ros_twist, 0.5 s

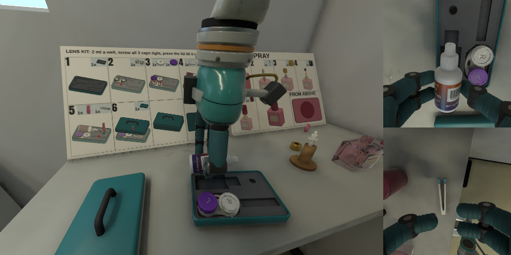R 262 -581 47, 0 1 -100, -98 -19 0, 20, tips 0 -19 130, 12 18 131, -12 18 130. L 355 -91 73, 11 2 -99, -97 22 -10, 26, tips 0 22 145, 12 -20 146, -12 -21 146. Base. Head -14 26. Camera 194 -23 218, 87 -22 -44, -25 -97 0

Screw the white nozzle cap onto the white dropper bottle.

right_twist: {linear: {x: 0.000, y: 0.000, z: 0.000}, angular: {x: 0.00, y: 0.00, z: 0.00}}
right_gripper: {position: 0.020}
right_thumb: {thumb_x: 0.000, thumb_y: 0.000, thumb_z: 0.000}
right_index: {index_x: 0.000, index_y: 0.000, index_z: 0.000}
right_middle: {middle_x: 0.000, middle_y: 0.000, middle_z: 0.000}
left_twist: {linear: {x: -0.001, y: -0.020, z: -0.059}, angular: {x: -0.03, y: 0.01, z: 0.04}}
left_gripper: {position: 0.011}
left_thumb: {thumb_x: 0.000, thumb_y: 0.000, thumb_z: 0.000}
left_index: {index_x: 0.000, index_y: 0.000, index_z: 0.000}
left_middle: {middle_x: 0.000, middle_y: 0.000, middle_z: 0.000}
cmd_vel: {linear: {x: 0.000, y: 0.000}, angular: {z: 0.000}}
head: {pan: 0.00, tilt: 0.00}
